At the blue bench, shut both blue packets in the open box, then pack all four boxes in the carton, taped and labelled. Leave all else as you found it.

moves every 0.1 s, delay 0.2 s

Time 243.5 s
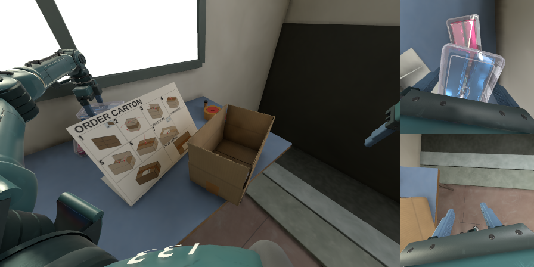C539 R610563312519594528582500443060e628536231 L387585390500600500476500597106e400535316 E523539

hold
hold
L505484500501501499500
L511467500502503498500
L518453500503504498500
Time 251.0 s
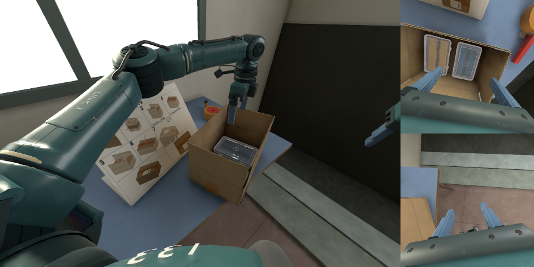C539 R610563312519594528582500443060e628536231 L534573365500600500554500584110e468525329 E523539

L457457509500492496500e461481500
L454460510501491496500
L451465511501491496500
L447471513501490497500
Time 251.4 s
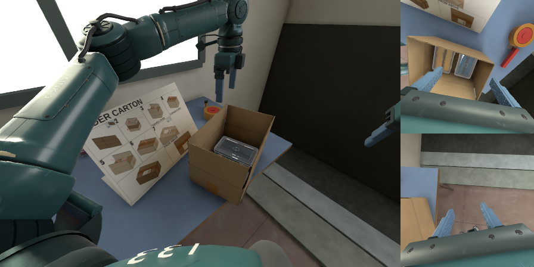C539 R610563312519594528582500443060e628536231 L519550368505600501546496589110e457515328 E523539

L443479515500488497500
L443487515500488497500e459498493
L441494517501487498500e460501492
L441500517501487498500e463506493
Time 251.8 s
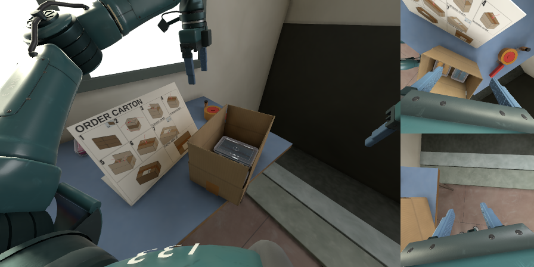C539 R610563312519594528582500443060e628536231 L495539374511599504531493595110e438512327 E523539

L439505517500487499500e465509492
L439509517500487500500e469509491
L440511516500487500500e473510492
L440511515500487500500e476509492
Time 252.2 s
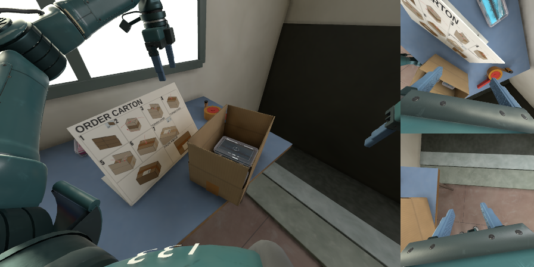C539 R610563312519594528582500443060e628536231 L472539380512599507514492599110e421515323 E523539

L439512513500487501500e478509492
L439513512500487502500e481508492
L440515509499488502500
L439516507499488502500
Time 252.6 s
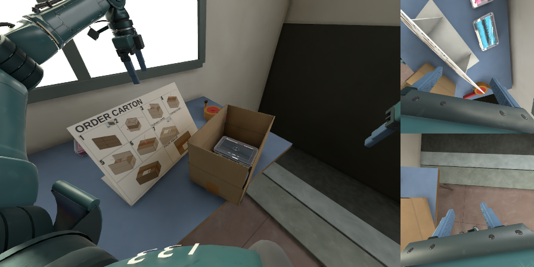C539 R610563312519594528582500443060e628536231 L442545388510599509491492599110e410519319 E523539

L439519504499488502500
L441521501498488502500
L443526497498488502500
L445530495498488502500
